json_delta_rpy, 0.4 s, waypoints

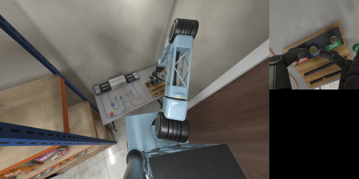R 706 -179 882, 17 -3 -99, -20 -98 0, 27, tips 0 -26 158, 30 124 158, 0 24 160, -30 123 158. Base. Camera 8 193 1828, 52 -7 -85, -14 -99 0

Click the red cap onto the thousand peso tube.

{"arm": {"position": {"x": -20.6, "y": 30.8, "z": 20.0}, "grip": 0.28, "thumb": {"thumb_x": 0.0, "thumb_y": -8.0, "thumb_z": 0.0}, "index": {"index_x": 0.0, "index_y": 0.5, "index_z": -0.3}, "middle": {"middle_x": 0.0, "middle_y": 8.0, "middle_z": 0.0}, "ring": {"ring_x": 0.0, "ring_y": 0.6, "ring_z": -0.7}}, "base": {"forward": 0.1, "left": 0.0, "turn_left": 0.0}}
